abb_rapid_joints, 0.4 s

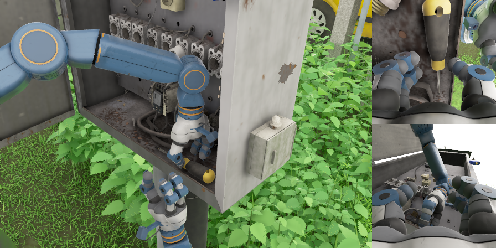R joints 38 109 44 66 55 108 -145, 470 -43 34, 0 34 94, 2 -94 34, 52, tips 0 -38 116, 15 36 117, -15 36 117. L joints -14 65 15 56 -34 72 34, 592 -23 42, 0 0 -100, -100 1 0, 42, tips 0 33 116, 15 -31 118, -15 -31 118. Torso joints 150. Camera 85 -517 543, 61 61 -50, 71 -70 1
T_ROB_R: MoveAbsJ [37.6,109.0,44.3,66.2,55.4,108.3,-145.3], vmax, fine, tool0;
T_ROB_R: g_MoveTo 52.0;
T_ROB_R: Set_thumb [0.0,-38.2,116.1];
T_ROB_R: Set_index [15.3,36.4,116.9];
T_ROB_R: Set_middle [-15.3,36.4,116.9];
T_ROB_L: MoveAbsJ [-13.7,65.1,14.6,55.5,-33.8,71.8,34.3], vmax, fine, tool0;
T_ROB_L: g_MoveTo 42.0;
T_ROB_L: Set_thumb [0.0,33.1,115.9];
T_ROB_L: Set_index [15.2,-31.5,117.5];
T_ROB_L: Set_middle [-15.2,-31.5,117.5];
Set_torso [150.1];

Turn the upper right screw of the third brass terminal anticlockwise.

T_ROB_R: g_MoveTo 51.8;
T_ROB_R: Set_thumb [0.0,-38.1,116.2];
T_ROB_R: Set_index [15.3,36.0,116.8];
T_ROB_R: Set_middle [-15.3,36.0,116.8];
T_ROB_L: MoveAbsJ [-13.5,65.5,14.4,56.0,-33.9,70.7,34.4], vmax, fine, tool0;
T_ROB_L: g_MoveTo 42.4;
T_ROB_L: Set_thumb [0.0,32.6,116.1];
T_ROB_L: Set_index [15.2,-32.0,117.7];
T_ROB_L: Set_middle [-15.2,-32.0,117.7];
